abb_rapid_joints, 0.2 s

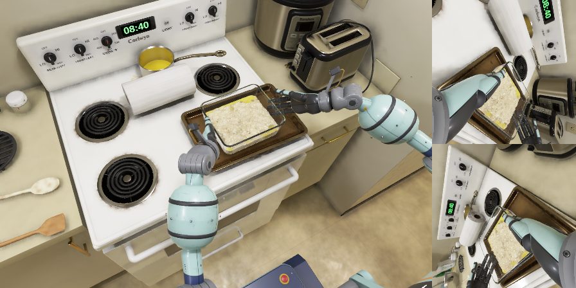R joints 48 40 -41 95 -104 50 -69, 656 -106 139, 19 98 -6, 65 -18 -74, 35, tips 56 104 75, 27 148 91, 6 159 94, -17 149 91. L joints 41 20 -25 93 59 -65 108, 658 35 137, 17 -98 -6, -65 -16 74, 35, tips 55 -104 74, 27 -148 91, 5 -159 94, -17 -149 92. Torso joints 431. Camera 230 329 821, 48 -27 -84, -46 -89 2
T_ROB_R: MoveAbsJ [48.2,39.5,-40.8,94.7,-104.4,50.4,-69.5], vmax, fine, tool0;
T_ROB_R: g_MoveTo 34.9;
T_ROB_R: Set_thumb [55.6,103.8,74.7];
T_ROB_R: Set_index [27.2,148.0,90.9];
T_ROB_R: Set_middle [5.5,159.3,94.2];
T_ROB_R: Set_ring [-17.0,149.4,91.5];
T_ROB_L: MoveAbsJ [41.3,19.6,-25.4,93.3,58.5,-64.7,107.8], vmax, fine, tool0;
T_ROB_L: g_MoveTo 34.8;
T_ROB_L: Set_thumb [55.5,-103.7,74.3];
T_ROB_L: Set_index [27.2,-147.8,91.3];
T_ROB_L: Set_middle [5.4,-159.2,94.3];
T_ROB_L: Set_ring [-16.9,-149.2,91.9];
Set_torso [430.6];

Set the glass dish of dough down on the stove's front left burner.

T_ROB_R: MoveAbsJ [48.8,38.6,-40.3,94.8,-100.5,50.6,-71.3], vmax, fine, tool0;
T_ROB_R: g_MoveTo 21.7;
T_ROB_R: Set_thumb [55.9,103.7,74.5];
T_ROB_R: Set_index [26.2,143.0,95.9];
T_ROB_R: Set_middle [2.8,152.7,102.4];
T_ROB_R: Set_ring [-19.0,142.4,99.5];
T_ROB_L: MoveAbsJ [42.4,18.4,-25.2,93.0,61.8,-65.1,106.9], vmax, fine, tool0;
T_ROB_L: g_MoveTo 19.8;
T_ROB_L: Set_thumb [55.4,-103.6,74.4];
T_ROB_L: Set_index [26.2,-142.8,96.3];
T_ROB_L: Set_middle [3.7,-151.7,104.2];
T_ROB_L: Set_ring [-18.6,-144.4,98.0];
